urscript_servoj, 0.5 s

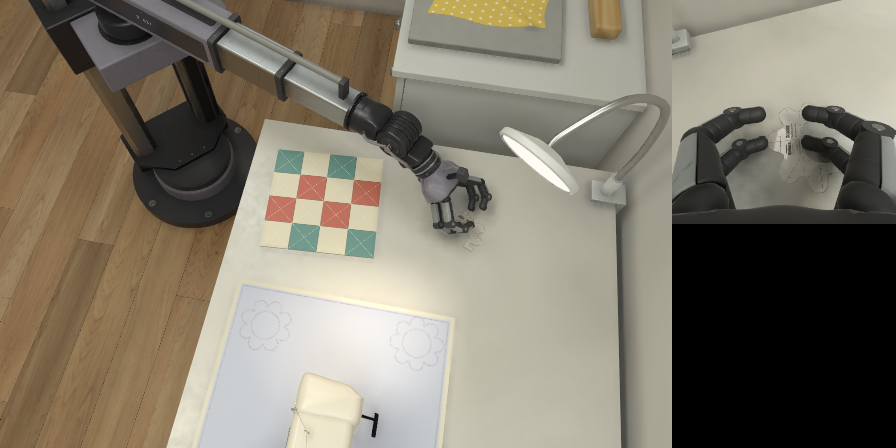R joints -23 145 135 -3 -35 94, 942 360 18, 77 28 -57, 34 -94 0, 35, tips 18 -25 131, 18 26 131, -18 27 130, -18 -26 131. Torso joints 588. Camera 1199 -146 1060, -36 23 -91, 56 83 -1
servoj([-0.3927, 0.145, 0.135, -0.0606, -0.6104, 1.6490])
rq_move(184)
set_thumb([0.018, -0.025, 0.131])
set_index([0.018, 0.026, 0.131])
set_middle([-0.018, 0.027, 0.130])
set_ring([-0.018, -0.026, 0.131])
set_torso([0.588])

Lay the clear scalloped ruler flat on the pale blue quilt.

servoj([-0.3922, 0.145, 0.136, -0.0591, -0.6086, 1.6489])
rq_move(211)
set_thumb([0.018, -0.021, 0.129])
set_index([0.018, 0.018, 0.128])
set_middle([-0.018, 0.018, 0.127])
set_ring([-0.018, -0.017, 0.127])
